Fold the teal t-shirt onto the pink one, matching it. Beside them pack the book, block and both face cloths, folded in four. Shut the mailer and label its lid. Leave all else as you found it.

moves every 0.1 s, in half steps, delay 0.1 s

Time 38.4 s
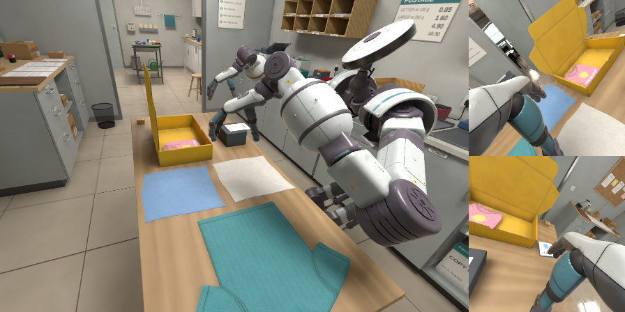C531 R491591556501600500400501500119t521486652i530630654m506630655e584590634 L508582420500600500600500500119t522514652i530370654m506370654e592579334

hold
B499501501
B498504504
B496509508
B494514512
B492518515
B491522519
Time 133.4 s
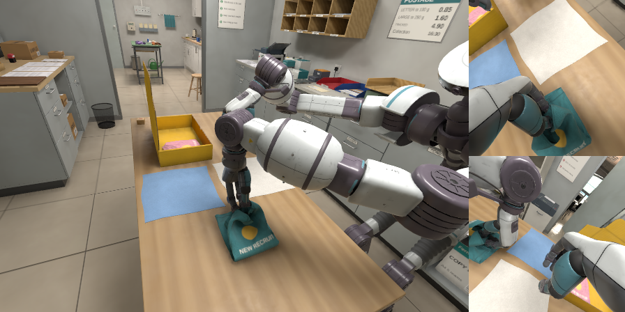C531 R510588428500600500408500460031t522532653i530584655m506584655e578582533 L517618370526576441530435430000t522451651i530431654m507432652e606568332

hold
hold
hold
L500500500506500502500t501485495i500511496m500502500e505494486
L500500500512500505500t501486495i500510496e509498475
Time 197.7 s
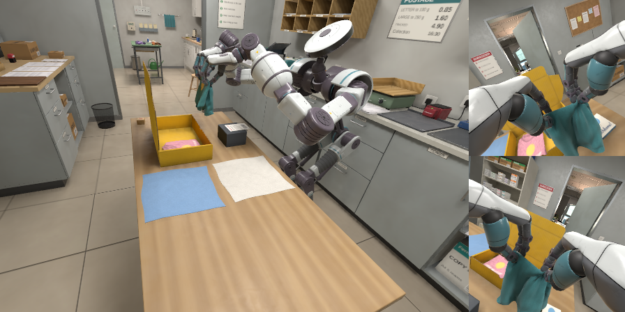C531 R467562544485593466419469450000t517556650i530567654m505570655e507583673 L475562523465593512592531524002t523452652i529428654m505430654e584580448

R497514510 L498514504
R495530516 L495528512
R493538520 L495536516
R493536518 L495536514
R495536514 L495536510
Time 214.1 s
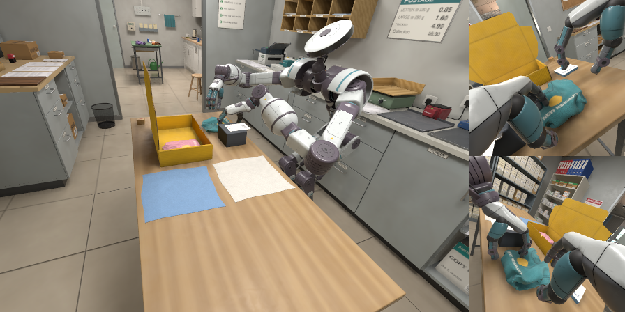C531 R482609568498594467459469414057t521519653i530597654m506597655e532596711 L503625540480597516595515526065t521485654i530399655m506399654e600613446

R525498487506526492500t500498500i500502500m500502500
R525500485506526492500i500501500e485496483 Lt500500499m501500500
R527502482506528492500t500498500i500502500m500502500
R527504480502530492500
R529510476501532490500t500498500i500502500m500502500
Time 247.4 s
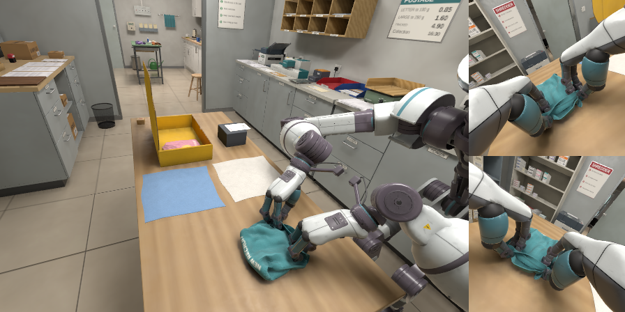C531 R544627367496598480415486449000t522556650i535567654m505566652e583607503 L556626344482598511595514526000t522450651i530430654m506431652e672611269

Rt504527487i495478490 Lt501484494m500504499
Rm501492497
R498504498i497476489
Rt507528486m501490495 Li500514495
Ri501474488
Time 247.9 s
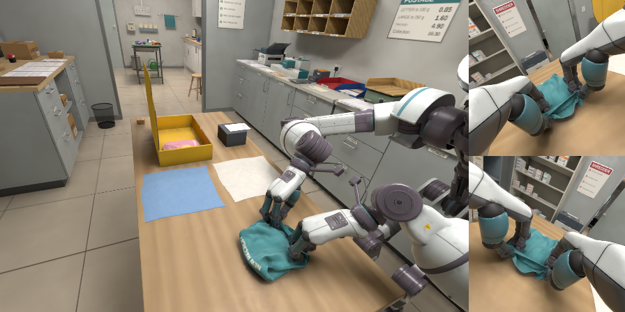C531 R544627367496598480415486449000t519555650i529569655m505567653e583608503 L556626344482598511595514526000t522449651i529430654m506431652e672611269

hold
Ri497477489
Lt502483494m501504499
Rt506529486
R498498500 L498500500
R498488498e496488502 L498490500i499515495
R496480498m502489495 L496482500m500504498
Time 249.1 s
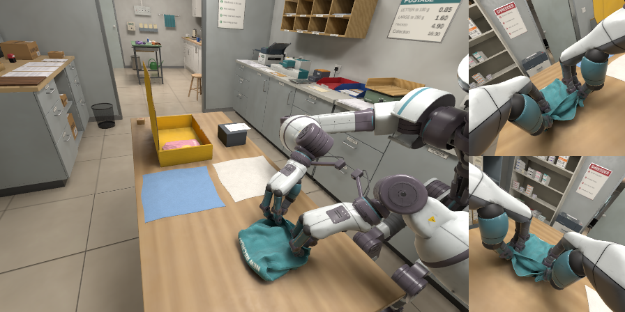C531 R543620367496598480415486449000t521556650i533566654m506567654e581604502 L555620344482598511595514526000t522451652i530431654m506431653e670607269

R498484498 L496484498
R500492500 L498492500
hold
hold
hold
hold
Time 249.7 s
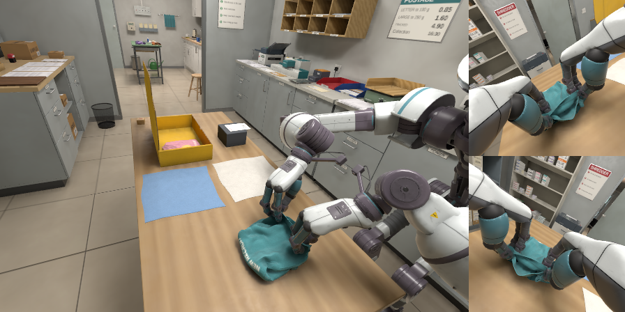C531 R542617366496598480415486449000t521556650i533566654m506567654e580603501 L554617343482598511595514526000t522451652i530431654m506431653e669606269

hold
L500502500
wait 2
L500500498
hold
L500500500
hold
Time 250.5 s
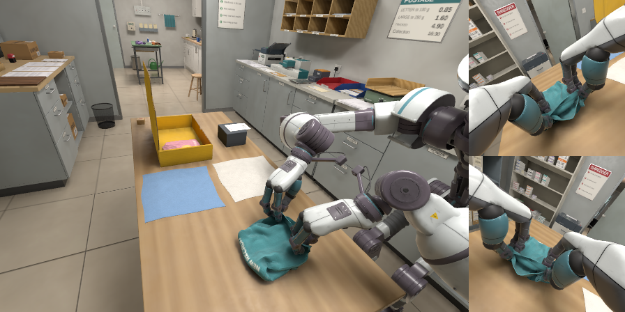C531 R542618366496598480415486449000t521556650i533566654m506567654e580603501 L554617343482598511595514526000t522451652i530431654m506431653e669606269

R496490498 L496488498
R488470493 L488470495
R482456491 L482456493
R478454491 L478454491
R477458489e487474483 L477458487e482470501
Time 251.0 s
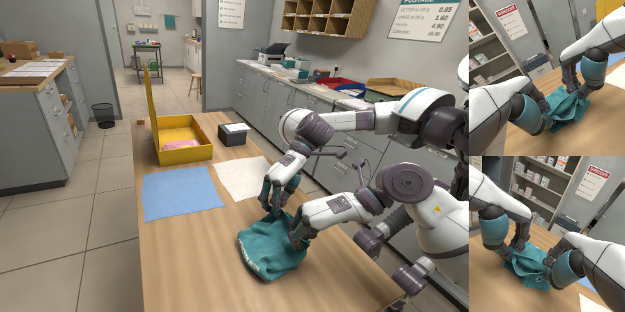C531 R540611365496598480415486449000t521556650i533566654m506567654e579601499 L551611342482598511595514526000t522451652i530431654m506431653e667604269

R477462489 L475462487
R473466488 L473464486500500500500
R469466486500500498500 L471468488502500498500
R467468484502500496500 L465468484502500496500
R463470482502500496500 L463470482500500496500
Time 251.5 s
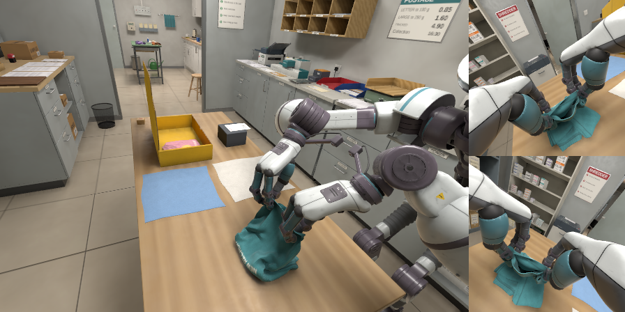C531 R532601362497598480415487448000t521556650i533566654m506567654e576595493 L544601339484598512596513526000t522451652i530431654m506431653e661597271

R461472480502500496500 L461472482500500496500
R459474480 L459474482500500496500
R459480482502500498500 L457480480500500496500
R457486482502500496500e490478467 L457486482502500496500e477478515
R457492482502502496500 L457494480502500496500e477480515
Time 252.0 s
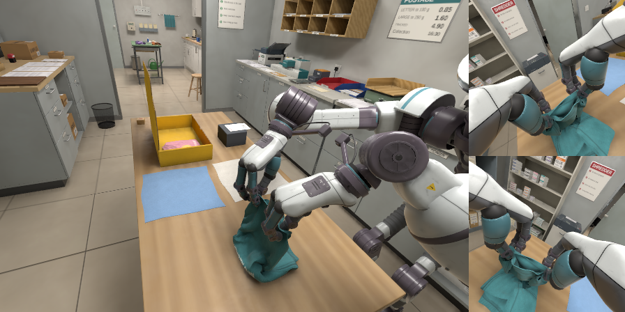C531 R521594357501598483415492448000t521556650i533566654m506567654e572590483 L533594333489599513596508526000t522451652i530431654m506431653e654591275

R457498480502502496500 L455498479500500496500t501492497i500507497e477484517
R455504479502500496500 L455504479500500496500t501489497i500509497m500503499
R453506477502500496500 L453506477502500496500t501487496i500510497
R453506477502500496500 L453508477502500494500t501485495i499512496m500504499
R455508477504500496500 L455508479502498494500t501487495i499511496
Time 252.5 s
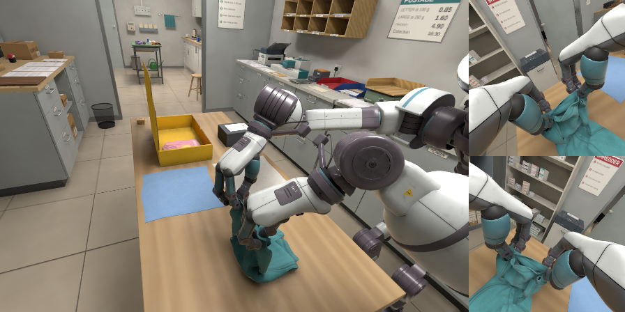C531 R510595352506599485415497448000t521556650i533566654m506567654e570586472 L522595328493599514597503526000t522450652i530431655m506432653e647587281

R455510479504500496500 L455510481500498494500t501484494i499513495m500504498
R457512482502502496500 L457512480500500496500t502481493i500514494m500505498
R459514482502502496500 L459514480500500496500t502479492i499516494
R463518482504500496500e498484458 L461518484502500494500m501505498
R465522484504500496500e498484460 L463522484502500494500i499516494
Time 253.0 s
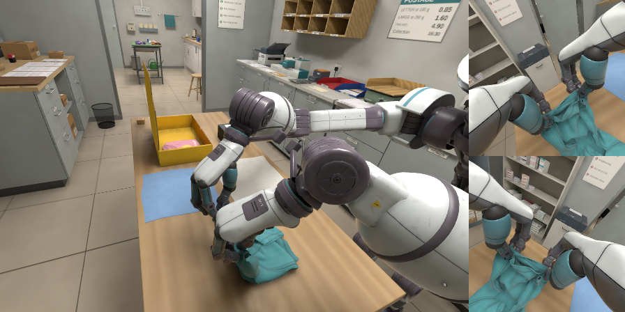C531 R498598346512599489415504448000t521556650i533566654m506567654e569583460 L509598322501599516596495526000t522450652i529431655m506434653e638583289

R465526484502500496500 L465528484500500496500
R465530484502500496500 L467532484500500496500m500505498
R467534484504500494500 L467534486500498494500
R467536484504502494500 L465536486500498494500
R465538484504502496500 L465538486500500496500
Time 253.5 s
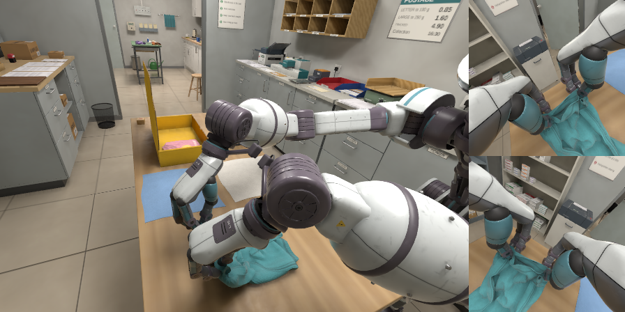C531 R489606342518598492415512448000t521556650i533566654m506567654e570580448 L500606318507598518596488526000t521450652i530431655m506434653e631581298

R465540486502500498500 L465540484500500496500t503478492
R465540484502500498500 L465542486500500496500
R463542484502500498500 L463542486500500496500i499517493
R461544482502500498500 L461544484500500498500m500505497
R469538486 L471536488500500498500
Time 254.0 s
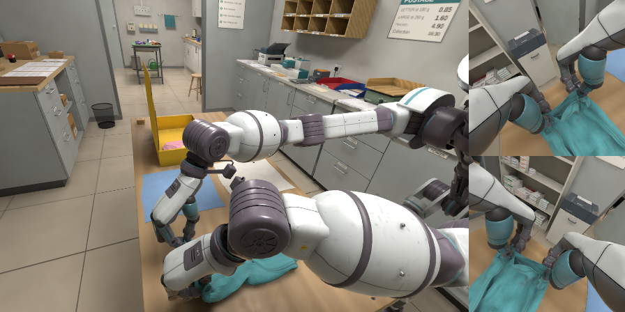C531 R479618337522597494416516448000t521556650i533566654m506567654e573577431 L490617314512597520595483525000t521450653i529431655m506435653e623577312

L486520495t503478491
R496502500502502502500 Lm501505498
Lt503480492i501516494m501504498
L500500500498498502500t502487495i501512496m500502499
Lt501491497i500509497m500501500
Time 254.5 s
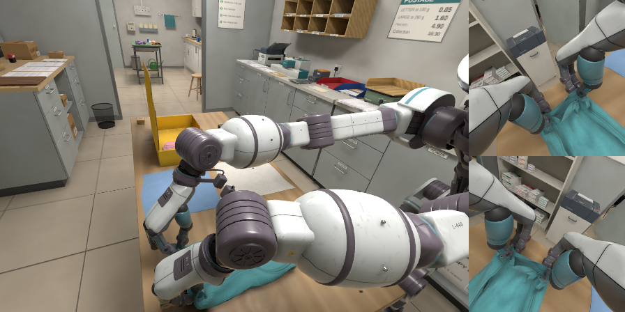C531 R476621336523597495416517449000t521556650i533566654m506567654e576574422 L487621313512597520595483525000t522450653i530431655m506435653e618573322

hold
L498500500
hold
hold
hold
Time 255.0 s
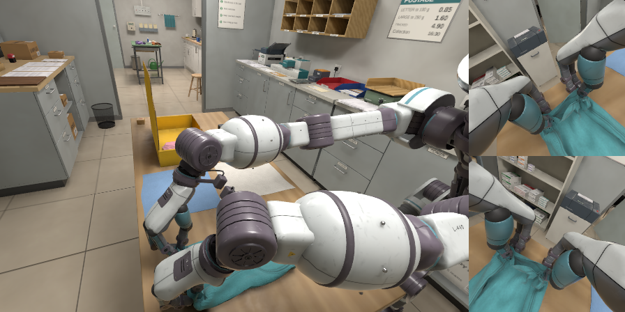C531 R476621336523597495416517449000t521556650i533566654m506567654e575574422 L487621313512597519595483526000t522451653i530431655m506434654e618573321

R494508498498500504500 L494510498500500502500
R488516495496500506500 L490516495498500506500
R488514497496500504500t504519491i496484493m500492496 L490512495498500506500t501494498i500506498m500499500
R492504496498500504500t502504499i497495498m500498499 L492504494498500506500t500499499i500502499m500498500
R496500496t501489502i498506500m500505500 L496500498t500506500i500496499m500494500
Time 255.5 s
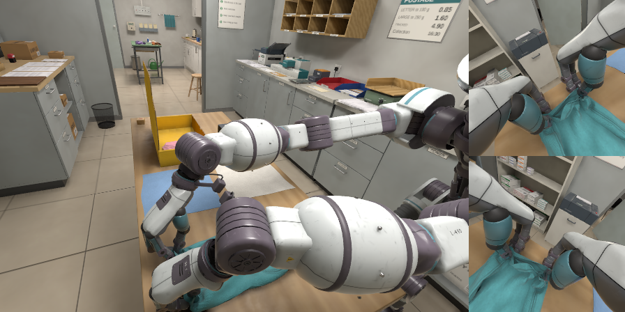C531 R474624335520598493415513449000t520556650i531566654m506567654e575576422 L485623312509598518596487526000t522451653i530431655m506433654e619575321

R498500498498500504500t502490503i499503500m500503501 L498500500500500504500t500503501i500499500m500497501
R498500500498500504500t502487503i499506500m500505501 L496500500500500504500t500506501i500496500m500495501
R496502502498500504500t501494501i499503500m500503500 L496502498500500504500t500503500
R496500498498500504500t500494500i500505500m500505500 L496500498500500504500t500505500i500494500m500495500
R496500500t499500500i500501500m500501500 L498500496500500504500t500501500i500499500m500499500
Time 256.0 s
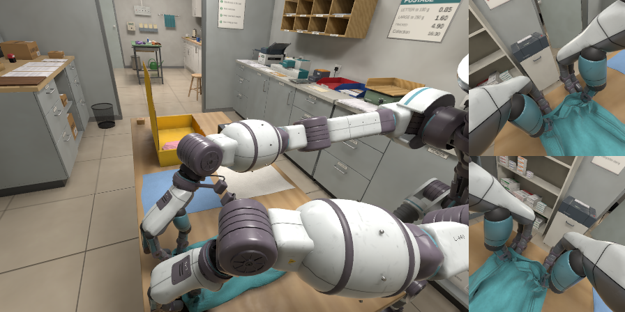C531 R473624335516598492415509449011t522542653i530573654m506573654e575578424 L484623312505598518596490526010t521457653i530427654m506426655e620577319

R496498498498500502500t500497500i500504500m500503500 L496500498498500504500t500503500i500497500m500497500
R492498496498500504500t500499500i500502500 L492500498498500504500t500501500i500499500m500499500
R486500495496500508500t500495500i500505500m500505500 L486500495498500508500t500505500i500495500m500496500
R482500493493500510500t500499500i500501500m500501500 L480500493497500512500t500501500i500499500m500499500
R476502493493500512500t500496500i500504500m500504500 L477502489497500514500t500504500i500496500m500496500
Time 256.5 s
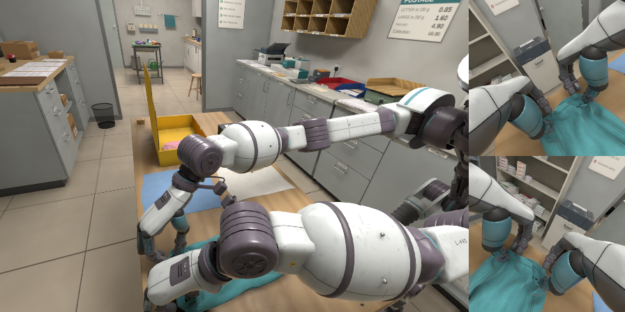C531 R471623334512599489414504448020t521538653i530578654m506578654e575578425 L481623310500599516596496526020t521462653i530422654m506422655e620578317

R471500486491500512500t500494500i500506500m500506500 L473500488497500514500t500506500i500494500m500494500
R467498486493500512500t500492500i500508500m500508500 L469500486497500512500t500508500i500492500m500492500
R467496486495500510500 L467498486497500510500t500506500i500494500m500494500
R471494486495500510500 L475496491498500508500e469442578
R479496489495500510500e521466451 L488498495496500506500e476452567
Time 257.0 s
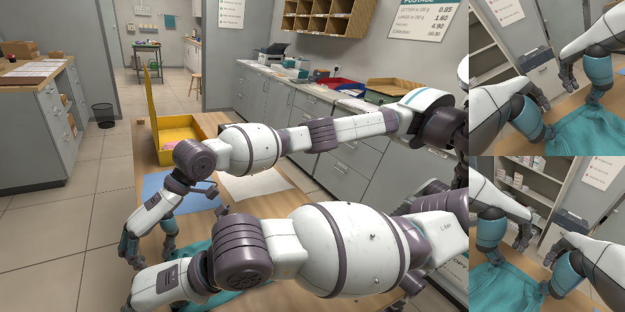C531 R462623330503598483415493448036t521530653i530586654m506586654e577575417 L473623307490598514596506526036t521470653i530414655m506414655e617574326

L496500498e488472539
R494498498
R496502500
hold
R500500500
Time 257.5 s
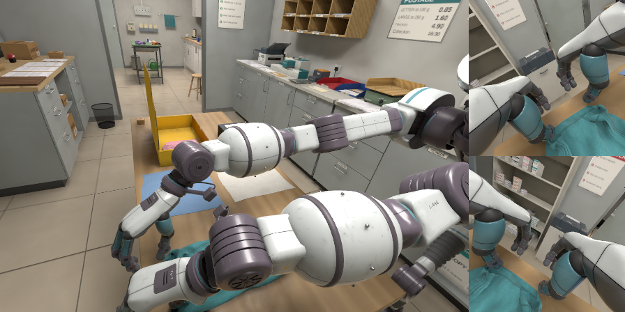C531 R460623329499598481415490448036t521530653i530587654m506587654e580570410 L472623306488598513596509526037t521470653i530413655m506413655e614567335

Re496506508
hold
R498498504t500499500i500501500m500501500 L498492498t500501500m500499500e510520469
R502488508 L502484496e529550422
R509486513 L516490497e538560398
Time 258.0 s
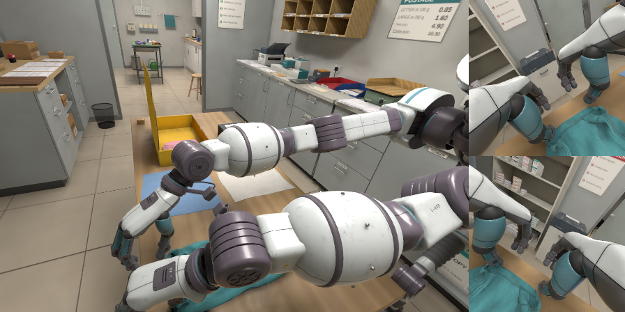C531 R460622330499598481415489448037t521529653i530587654m506587654e580570410 L472621306488599512596509526038t521471653i530413655m506413655e614568333

R511492517 L520496501502500500500
R511490517 L518492503
R511488515 L516488501
R511488515 L516488499
R509488515e490504537 L514488499
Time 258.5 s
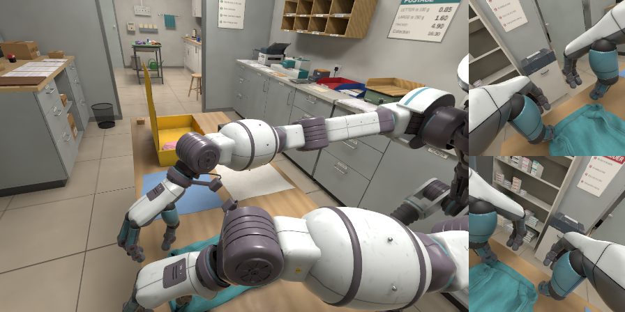C531 R462619334499598482415489448038t521529653i530588654m506588654e574579427 L476619307487598512596509526038t521471653i530413655m506412655e622578314

R509488517 L514486499
R515482523t500499500 L522480501t501501500i500499500
R528466544 L544464503
R538454564t500498500i500501500m500501500 L564452502t500501500i500498500m500499500
R544450573 L574450502t500501500i500499500
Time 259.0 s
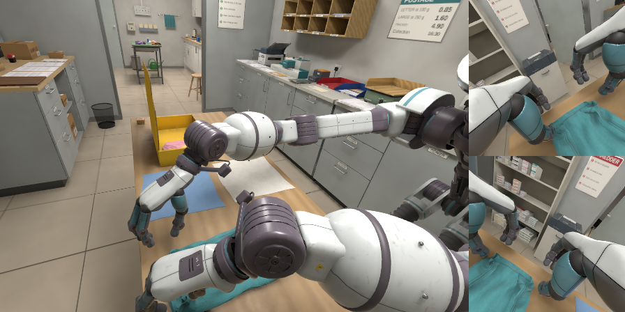C531 R467612341498598482415489449039t521528653i530588654m506588654e571581441 L484613307487598512596509526039t522472653i530412655m506412655e628581303

R546456573i500501500m500502500 L574454504t500501500i500499500m500499500e554504429
R546464573m500501500e498504600 L572464504t500501500
R546474573t501499500i500501500m500501500e502504596 L572472504t500502500i500499500m500499500
R546480575e507508591 L574478504
R548486575t500498500i500502500m500501500e511510589 L578484504i500499500m500498500
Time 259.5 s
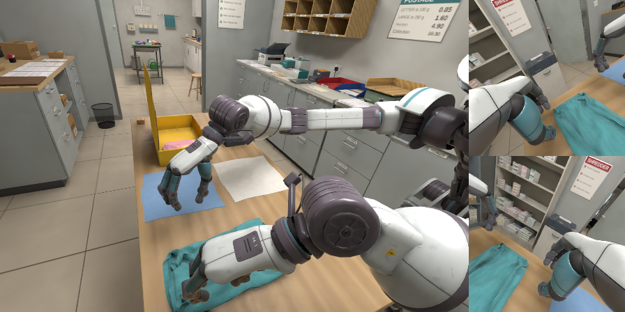C531 R480603361498598482415488449042t521527653i530589654m506590655e570584470 L504602308487598512596510526043t521473653i530411655m506411655e643584284

R550492577m500501500e515510589 L578490506t500501500i500499500
R550496577t500498500m500502500e519510589 L580494509t500502500i500498500
R550498579e523508589 L580496509
R552498579i500501500e527506590 L582496509500500498500m500499500
R554496579t500499500m500501500 L584496511i500499500
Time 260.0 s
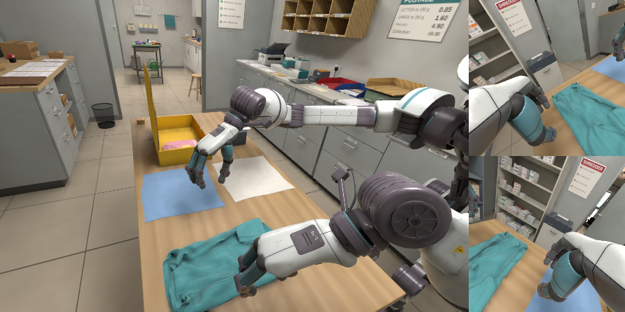C531 R493601382498598481415488449046t521525653i530591654m506592655e575588495 L526600310487598512596510526047t521476653i530409655m506409655e658588271

R553498581t500498500i500502500m500501500 L583496513t500501500i500499500m500498500
R553498583m500501500 L584494511i500499500
R546498571t500499500 L572496510t500501500e548498473
R526498540 L540500506
L510500501
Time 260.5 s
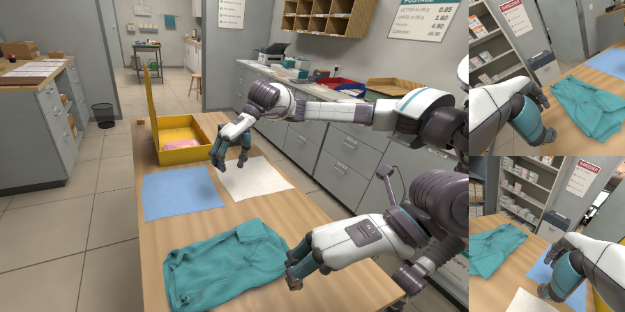C531 R506600401498598481415488449049t521523653i530593654m506593655e584588518 L546599313486598512596510526049t521476653i530407655m505407655e673590261

hold
hold
hold
hold
R502496502 L502496500
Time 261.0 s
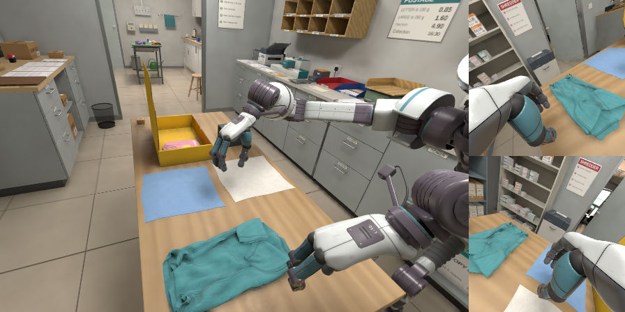C531 R507600402499598482415490448049t521523653i530593654m506593655e585588519 L547599313488598513596509526049t521477653i530407655m505407655e674590261

L500498500
R500498500
hold
hold
hold
hold
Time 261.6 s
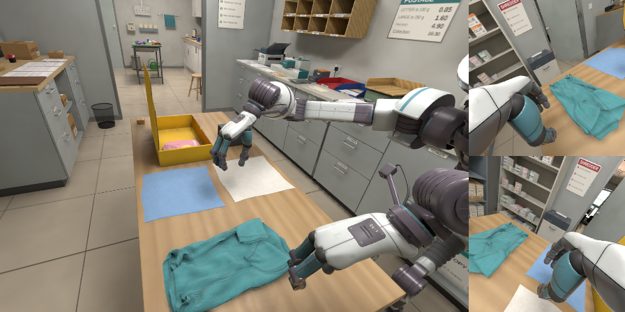C531 R507599402499598481415490448049t521523653i530593654m506593655e585588519 L547599313488598512596509526049t521477653i530407655m505407655e674589261

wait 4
R521502479498502508500
R541504456495506516500
R549506445495506518500e502512500
R547508445495506518500
R545512446495506518500
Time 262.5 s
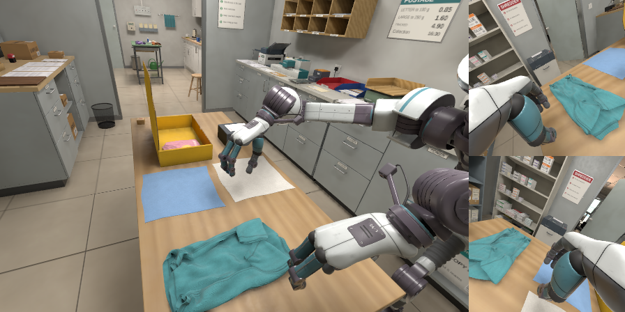C531 R515600393488597479415479452049t521523653i530593654m506593655e585590519 L547599313488598513596509526049t521477653i530407655m505407655e674589261

R543516444495506518500
R539516444495504518500
R539518444495504518500
R537524442495508520500e492534463
R535530440497510522500e491536453
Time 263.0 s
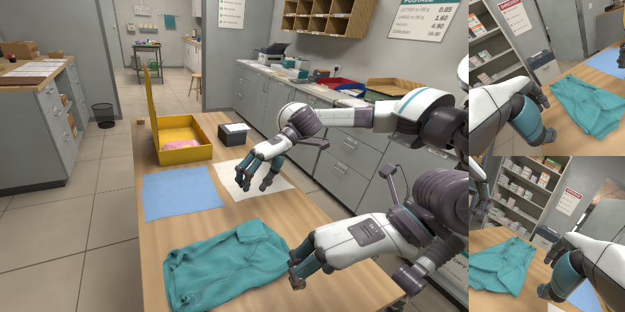C531 R525604378470592475417462458049t521523653i530593654m506593655e584597513 L547599313488598512596509526049t521477653i530407655m505407655e674589261

R535538440499510522500e491544445 L500500500
R535544440499510520500e493550442
R533552440499510520500e497556440
R529550444499510520500e501554440
R518534465499506514500e502534462
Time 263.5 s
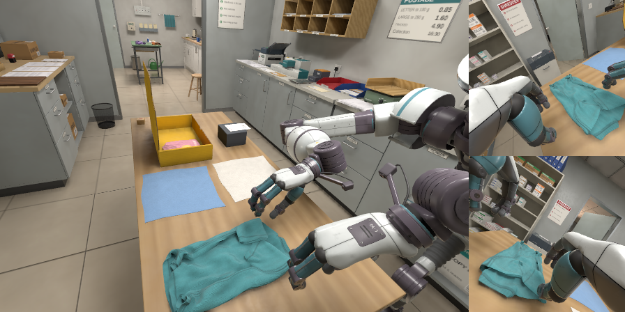C531 R534615362451584477423446467050t521523653i530593654m506593655e582609498 L547599313488598512596509526049t521477653i530407655m505407655e674589261

R507512488
hold
hold
hold
hold
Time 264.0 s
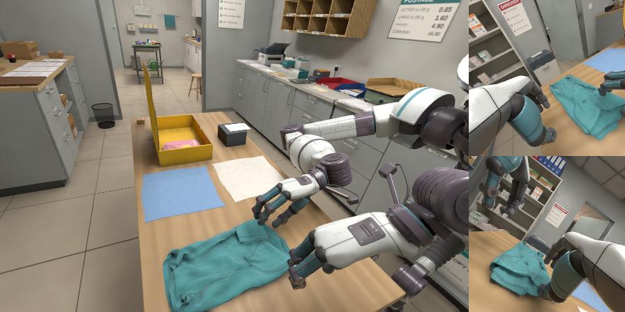C531 R535617359447582478425442468050t521523653i530593654m506593655e582614493 L547598313488598512596509526049t521477653i530407655m505407655e674589261

R498502498
R498504498
hold
hold
hold
R496504496
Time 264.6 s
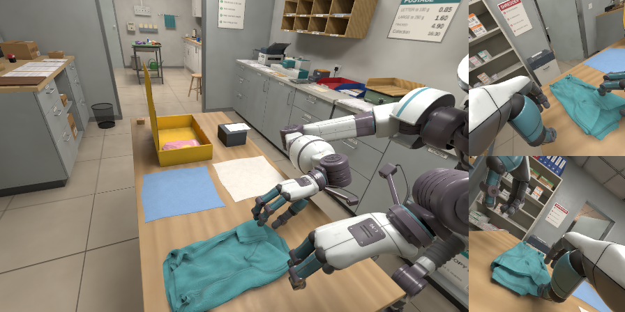C531 R535618359447582478425442468050t521523653i530593654m506593655e582614493 L547599313488598512596509526049t521477653i530407655m505407655e674589261

R492508494
R490508491
R490506491
R490506491
R488504493
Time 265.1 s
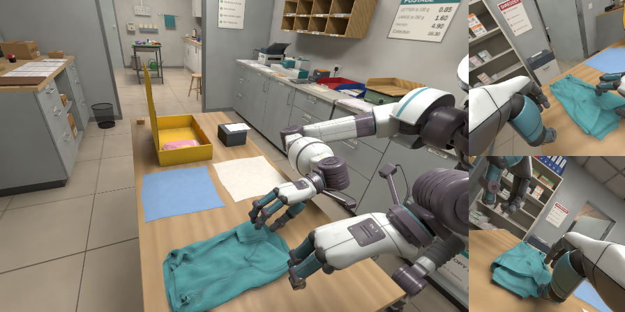C531 R533619357447582478425443468050t521523653i530593654m506593655e582615492 L547599313488598512596509526049t521477653i530407655m505407655e674589261

R486502495
R484502495
R484502493
R482500491
R482500491e494490494
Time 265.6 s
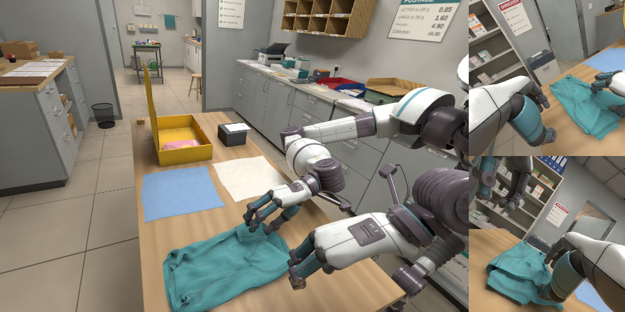C531 R529621355447582478425443468050t521523653i530593654m506593655e582615490 L547599313488598512596509526049t521477653i530407655m505407655e674589261

R482500493e496492496
R488500497
hold
hold
R498504500503506488500t500502500i500499500m500498500
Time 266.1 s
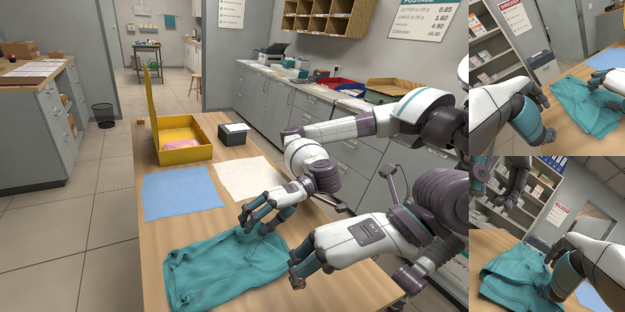C531 R526620354447582478425443468050t521523653i530593654m506593655e581614489 L547599313488598512596509526049t521477653i530407655m505407655e674589261

R496510500507512476500t500505500i500496500m500495500
R496510500512514473500t500505500i500496500m500495500
R496506502512512471500t500505500i500496500m500495500e484480461
R496506502510514471500t500504500i500496500m500495500
R498506502508514472500t500504500i500496500m500495500
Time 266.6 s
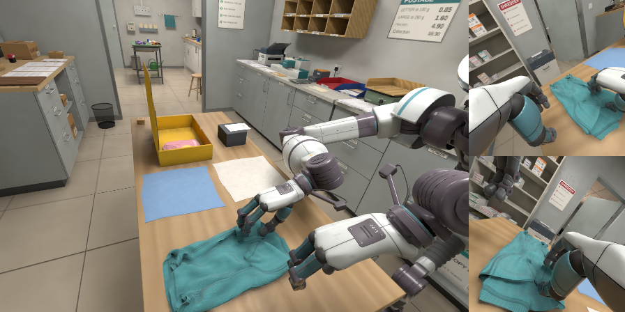C531 R526623354462592487412460472039t521528653i530589654m506587655e578612481 L547599313488598512596509526049t521477653i530407655m505407655e674589261

R498504502507514474500t500504500i500496500m500496500
R498504502507512474500t500504500i500496500m500496500
R500502500505508482500t500504500i500496500m500496500
R502500500503504490500t500504500i500496500m500496500
R504502500502500494500t500504500i500496500m500497500e496490496
